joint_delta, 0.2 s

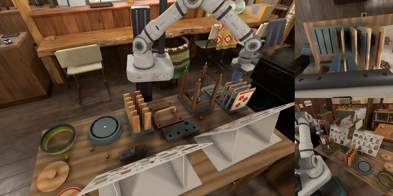R joints -61 42 84 0 54 -45, 354 542 176, -1 0 -100, 96 27 -1, 16. Torso joints 544. Base. Camera 1044 -35 693, -74 4 -67, 7 100 -2

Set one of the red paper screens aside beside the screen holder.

R501514510500473499500 B500500500
